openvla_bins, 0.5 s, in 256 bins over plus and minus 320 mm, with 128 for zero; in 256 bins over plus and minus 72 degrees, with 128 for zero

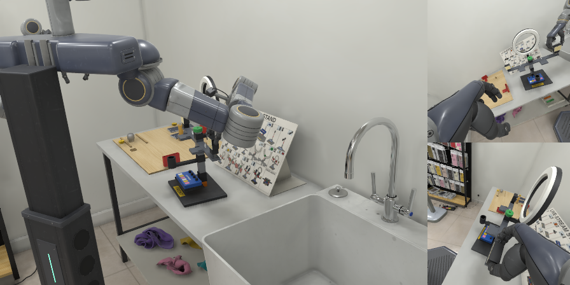R -2 -14 1557, -24 95 22, -33 -29 90, 41, tips 15 17 124, 23 74 126, 6 73 125, -10 42 56, -22 42 51. L -530 -248 1697, 18 96 21, -81 27 -52, 55, tips 15 -12 125, 24 -82 126, 6 -82 126, -10 -40 66, -21 -39 59. Base. Camera 828, -8 -93 -36

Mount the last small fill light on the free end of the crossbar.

128 133 130 128 128 128 71 128 128 128 128 128 128 128 128 128 128 128 128 128 128 128 128 128 128 128 128 128 147 128 128 128 128 128 128 128 128 128 128 128 128 128 128 128 128 128 128
